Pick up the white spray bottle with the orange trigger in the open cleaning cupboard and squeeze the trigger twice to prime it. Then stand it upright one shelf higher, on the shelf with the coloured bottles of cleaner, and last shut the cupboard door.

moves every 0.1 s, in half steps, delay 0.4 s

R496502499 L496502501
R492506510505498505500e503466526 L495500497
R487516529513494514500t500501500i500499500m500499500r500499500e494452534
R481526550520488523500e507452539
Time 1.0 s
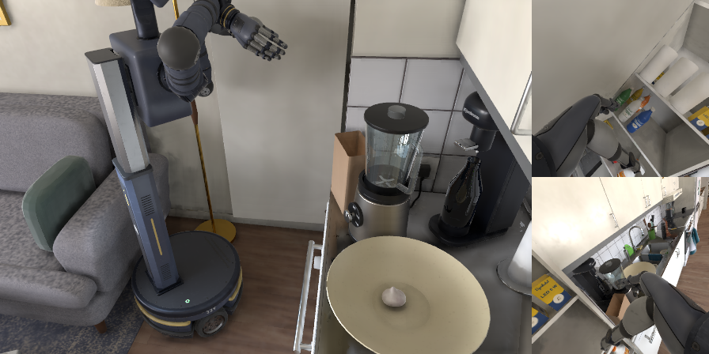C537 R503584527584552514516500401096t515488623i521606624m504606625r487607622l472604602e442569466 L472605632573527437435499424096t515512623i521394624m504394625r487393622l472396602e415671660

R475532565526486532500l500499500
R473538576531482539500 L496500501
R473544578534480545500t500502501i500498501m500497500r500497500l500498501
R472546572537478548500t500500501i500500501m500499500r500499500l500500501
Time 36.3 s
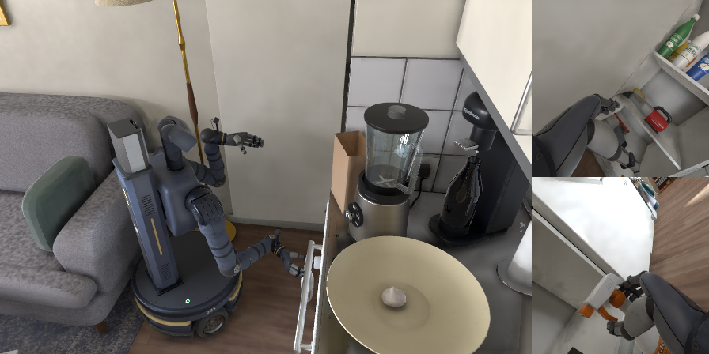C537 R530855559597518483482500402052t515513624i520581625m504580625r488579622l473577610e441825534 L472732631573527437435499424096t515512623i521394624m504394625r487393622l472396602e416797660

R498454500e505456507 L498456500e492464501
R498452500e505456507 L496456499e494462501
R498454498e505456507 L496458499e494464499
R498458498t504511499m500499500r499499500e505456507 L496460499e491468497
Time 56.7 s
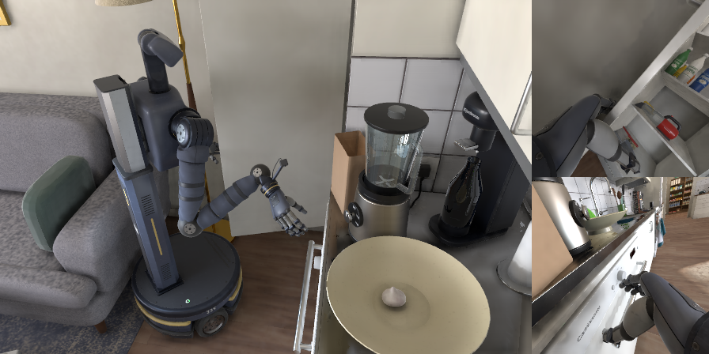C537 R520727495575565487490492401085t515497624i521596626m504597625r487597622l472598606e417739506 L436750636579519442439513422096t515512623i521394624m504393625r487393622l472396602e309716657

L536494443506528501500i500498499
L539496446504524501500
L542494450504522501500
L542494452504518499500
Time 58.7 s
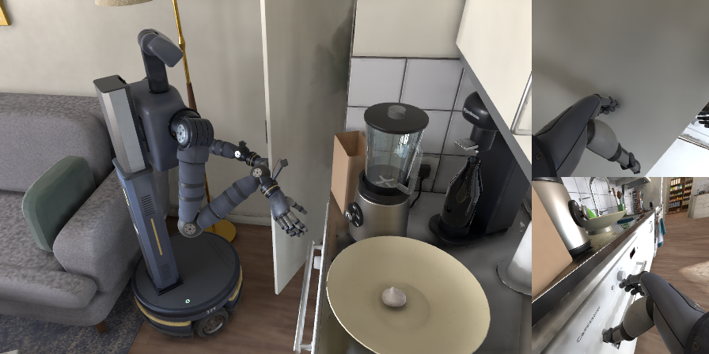C537 R520727495575565487490492401085t515497624i521596626m504597625r487597622l472598606e417739506 L502742575526537410404522481096t515512623i522395624m504393625r487393622l472396602e396733654

L560484485507500503500e584430491
L555484488507498503500i500499500e575430490
L547484489508498501500e565434488
L541484491508496501500i499498499e556440484
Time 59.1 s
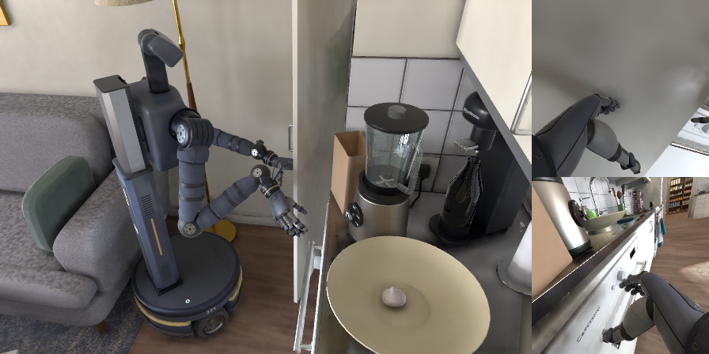C537 R520727495575565487490492401085t515497624i521596626m504597625r487597622l472598606e417739506 L519739571523541412404522485096t515512623i521396625m504393625r487393622l472396602e415722651

L535484492506494501500e543452478
L527486493506494501500e532466472
L521488494506496501500e521478470
L513488494504496501500i501496499e515488471
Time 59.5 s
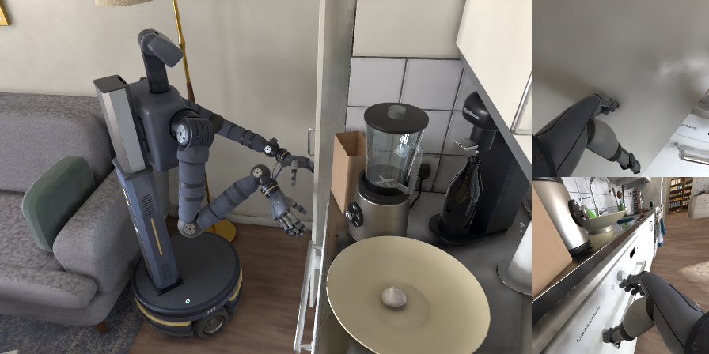C537 R520727495575565487490492401085t515497624i521596626m504597625r487597622l472598606e417739506 L532737569524545414403521485096t515512623i521396625m504394625r487393622l472396602e428709648

L507490495504496501500e508496476
L501492496e504500479
L493494497e501504484
L489492498e499504492
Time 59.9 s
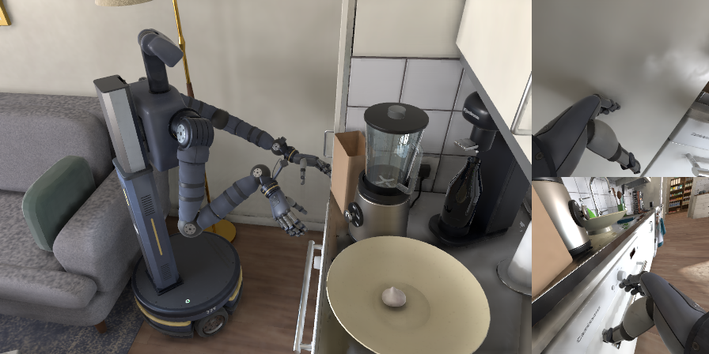C537 R520727495575565487490492401085t515497624i521596626m504597625r487597622l472598606e417739506 L539736568526549416404521483096t515512623i520398625m504394625r487393622l472396602e433703642

Le497506494
hold
L486494501
hold
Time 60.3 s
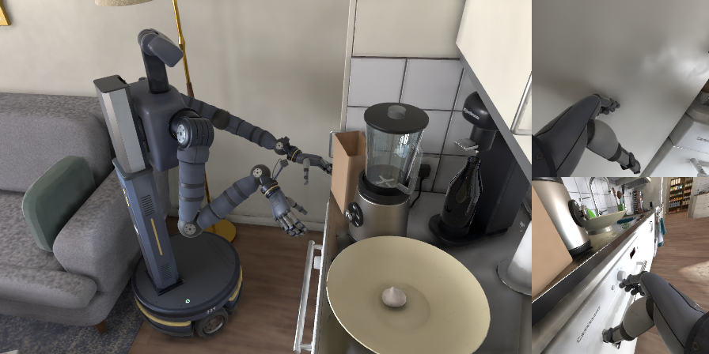C537 R520727495575565487490492401085t515497624i521596626m504597625r487597622l472598606e417739506 L541736568526550417404521482096t515512623i521395624m504394625r487393622l472396602e434702640

L484494501
L472500501e494504513
L458510502500500502500e479528518
L444520504e462554515
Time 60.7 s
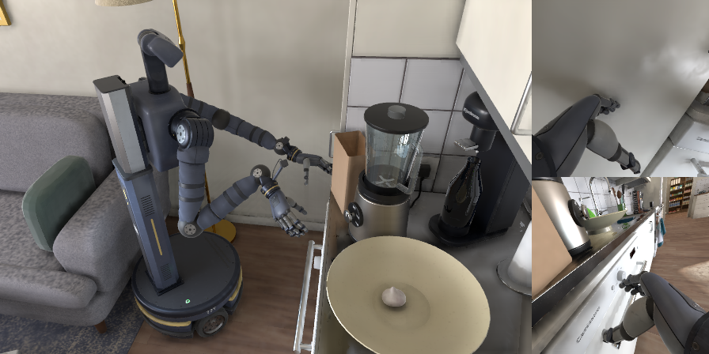C537 R520727495575565487490492401085t515497624i521596626m504597625r487597622l472598606e417739506 L541736568526550417404521482096t515512623i521395624m504394625r487393622l472396602e434702640

L434528508500498502500e450562517
L430528509e453550523
L430530509502500498500e458538526
L438532507502500498500e466524524
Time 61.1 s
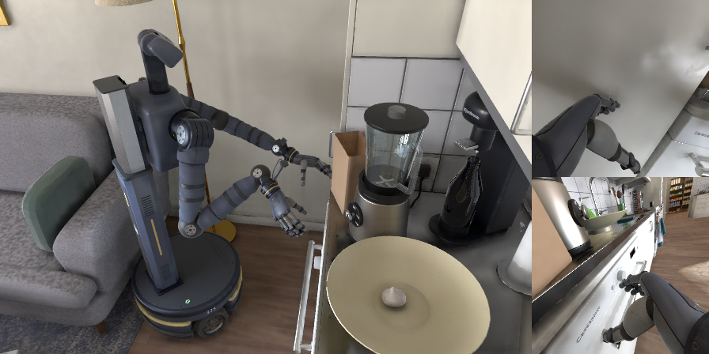C537 R520727495575565487490492401085t515497624i521596626m504597625r487597622l472598606e417739506 L536739569526550417404520482096t515512623i521395624m504394625r487393622l472396602e429709643

L446528506e473516521
L462518501e488506514
Le504494509
hold
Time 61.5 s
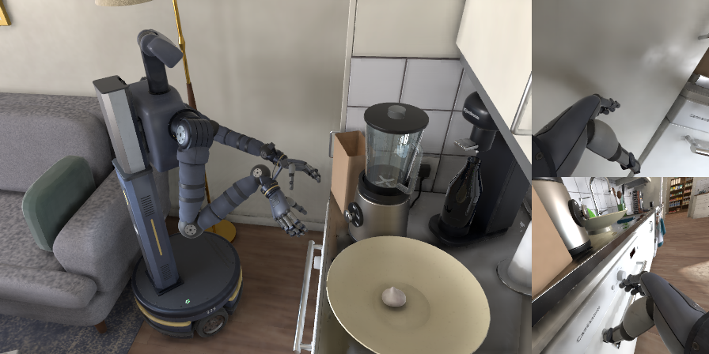C537 R520727495575565487490492401085t515497624i521596626m504597625r487597622l472598606e417739506 L524746572527551418404520481096t515512623i521395624m504394625r487393622l472396602e417721648

hold
hold
hold
L492500499
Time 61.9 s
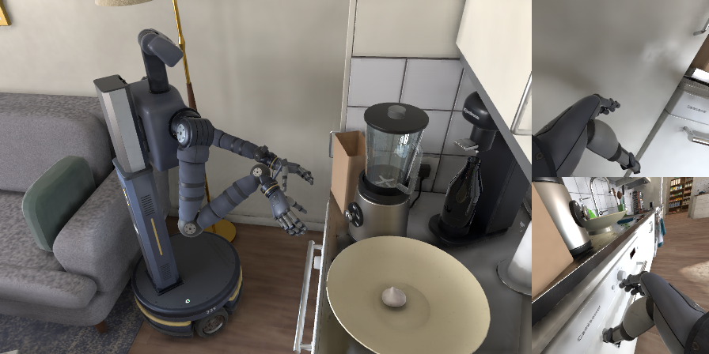C537 R520727495575565487490492401085t515497624i521596626m504597625r487597622l472598606e417739506 L520748573527551418404521481096t515512623i521395624m504394625r487393622l472396602e413724648

L490500500
hold
hold
hold
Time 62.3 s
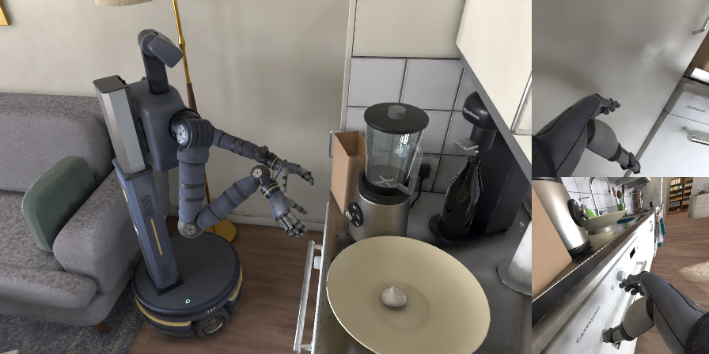C537 R520727495575565487490492401085t515497624i521596626m504597625r487597622l472598606e417739506 L519748572527551418404521481096t515512623i521395624m504394625r487393622l472396602e413724649

hold
hold
hold
hold
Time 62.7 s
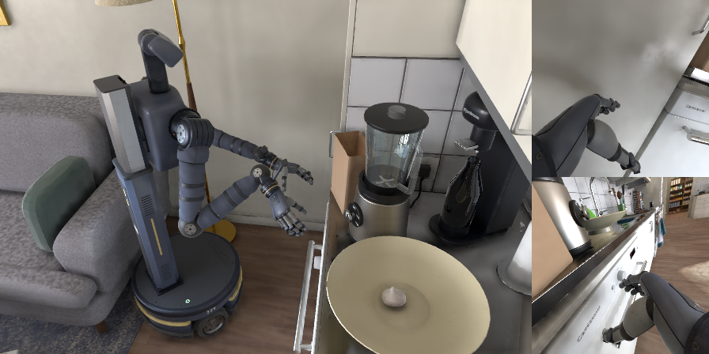C537 R520727496575565487490492401085t515497624i521596626m504597625r487597622l472598606e417739506 L519748573527551418404521481096t515512623i521395624m504394625r487393622l472396602e413724649

hold
hold
L493498497
hold
hold
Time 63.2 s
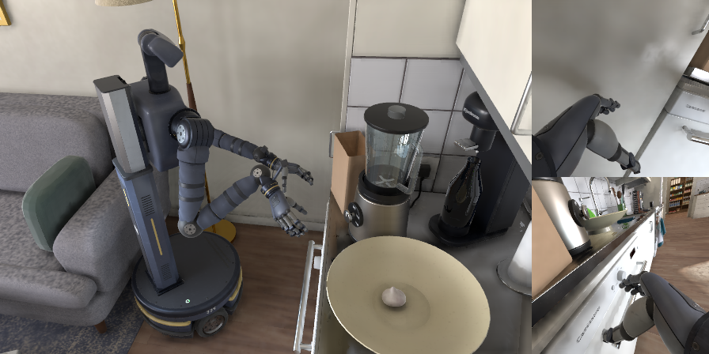C537 R520727495575565487490492401085t515497624i521596626m504597625r487597622l472598606e417739506 L519748573527551418404521481096t515512623i521395624m504394625r487393622l472396602e413724649

hold
hold
hold
hold
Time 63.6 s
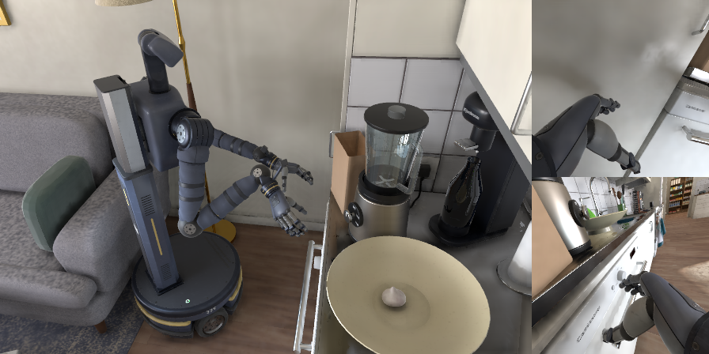C537 R520727495575565487490492401085t515497624i521596626m504597625r487597622l472598606e417739506 L519748573527551418404521481096t515512623i521395624m504394625r487393622l472396602e413725649

hold
hold
hold
hold
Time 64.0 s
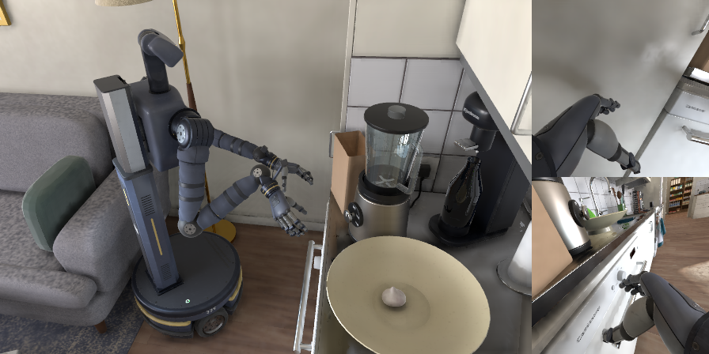C537 R520727495575565487490492401085t515497624i521596626m504597625r487597622l472598606e417739506 L519748573527551418404521481096t515512623i521395624m504394625r487393622l472396602e413725649

done
